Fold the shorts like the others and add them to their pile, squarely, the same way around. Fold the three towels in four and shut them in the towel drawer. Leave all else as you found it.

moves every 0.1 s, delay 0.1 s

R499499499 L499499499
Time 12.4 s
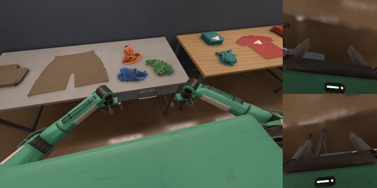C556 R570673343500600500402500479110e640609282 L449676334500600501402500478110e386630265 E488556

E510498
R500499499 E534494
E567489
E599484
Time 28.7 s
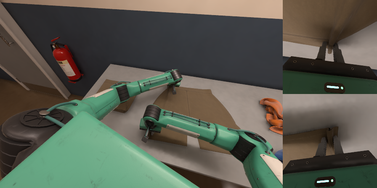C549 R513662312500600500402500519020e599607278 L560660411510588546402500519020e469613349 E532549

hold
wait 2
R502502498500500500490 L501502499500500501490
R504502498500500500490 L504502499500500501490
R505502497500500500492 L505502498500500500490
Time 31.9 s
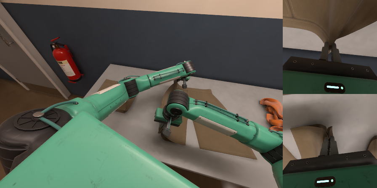C549 R527632309487599503403487519004e617596271 L568643410498588548401490514008e483603350 E532549

R520484495501500503500 L509491498501499503500
R512490496 L506494498
hold
hold
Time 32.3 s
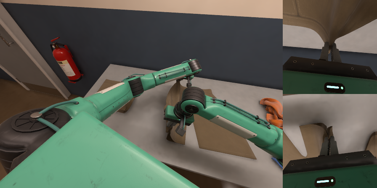C549 R535626308483598504403483519004e624594266 L572640409493587548402486512008e489600349 E532549

hold
hold
R500499499
hold
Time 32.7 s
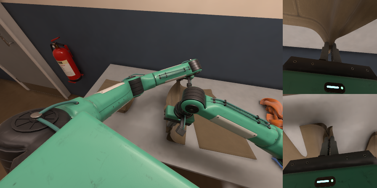C549 R535626308483599503403483519004e624594266 L572640409494587548402486512008e489600349 E532549

hold
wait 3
L499498499
B501496500
B505486500
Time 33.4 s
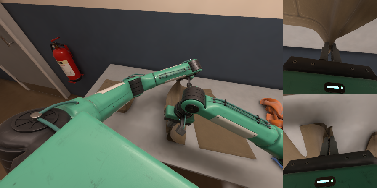C549 R535626308483599503403483519004e624594266 L572639409494587548402486512008e489600349 E532549

R501500499500500501500 B510471500
R504500498 B514458500
B517450500
B518448500
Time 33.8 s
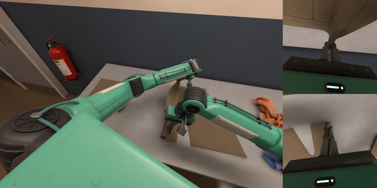C549 R536626308483598503403483519004e622594266 L573640409494587548402486512008e487600349 E532549

B516450500
B513458500
B510471500
B505486500
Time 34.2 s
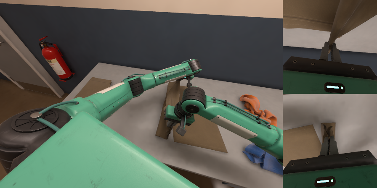C549 R534626308482598503403482519004e621594266 L571639409493587548402486512008e486600350 E532549

hold
hold
hold
hold
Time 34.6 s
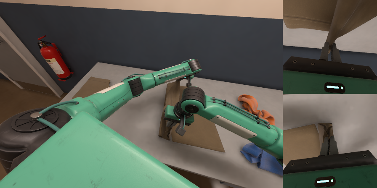C549 R535626308483599503403483519004e625594265 L572639409494587548402487512008e489600349 E532549

L502499498501500500500
L500499499
hold
hold
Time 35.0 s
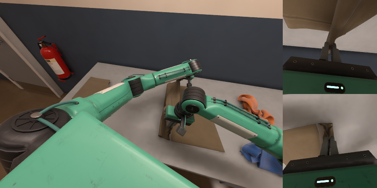C549 R535626308483598503403482519004e624594266 L572639409494587549402486512008e488600349 E532549

hold
hold
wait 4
R499499499 L498498499 B500499500
R497499499 L497499499 B501498500
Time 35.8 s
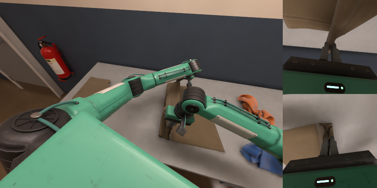C549 R535626308483598503403483519004e624594266 L572639409494587549402486512008e489600349 E532549

R495499499 L496499499 B502497500
R494499499 L494499500 B503495500
R493499500 L492499500 B504494500
R491499499 L491499499 B504492500
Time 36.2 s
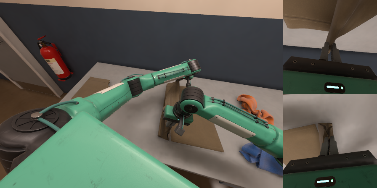C549 R533626308483598503403483519004e623594267 L570639409494587549402486512008e487601350 E532549

R489499499 L490499499 B505491500
R488499499 L488498499 B505490500
R487499500 L487498500 B506489500
R486500500 L486500500 B507488501
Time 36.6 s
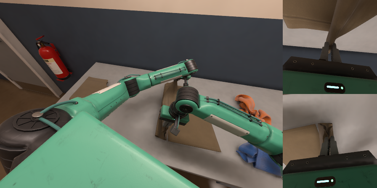C549 R529626308483598503403483519004e620595270 L566639409494587549402487512008e482602350 E532549

R485499499 L485500500 B507487501
R484499500 L485500500 B507487500
R484499499 L484498499 B508486500
R484499499 L483498499 B508486500
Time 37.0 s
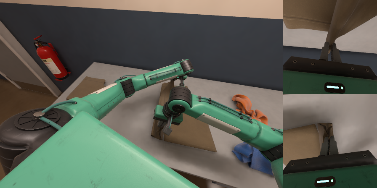C549 R522626309483598503403483519004e615595275 L559639410494587549402486512008e475605352 E532549

R484499500 L483499500 B508485500
R483499499 L483499500 B508485500
R483499499 L483499500 B508485501
R484499499 L484499499 B508486500
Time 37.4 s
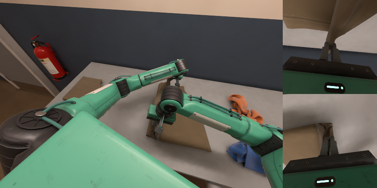C549 R516626309483598503403483519004e609596278 L553639410494587549402487512008e469606352 E532549

R484499499 L485499499 B508487500
R485499500 L486499500 B508487500
R486499500 L486499500e488498503 B507487501
R488499499 L487498499 B506488500
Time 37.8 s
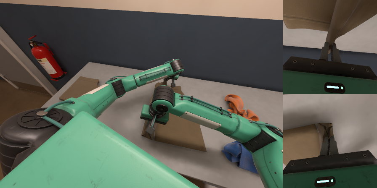C549 R509626309483598503403483519004e604596281 L546640410494587549402486511008e463607353 E532549

R488499498 L488498499 B506490500
R489499498 L490499499 B505491500
R491499499 L491500500 B504492500
R492499499 L492499499 B504493500
